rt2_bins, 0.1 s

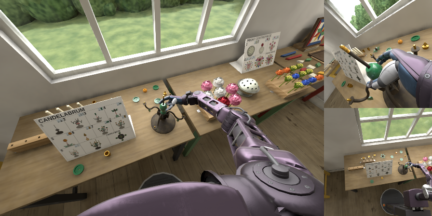R 516 -104 197, -39 87 -29, 92 34 -21, 61, tips 13 3 105, 20 76 106, 5 76 106, -8 34 53, -18 33 47. Base. Camera 122 -16 757, 56 -11 -82, -19 -98 0

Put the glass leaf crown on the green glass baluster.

0 130 122 130 128 128 128 64 128 128 128 128 128 128 128 128 128 128 128 129 128 128 128 128 128 128
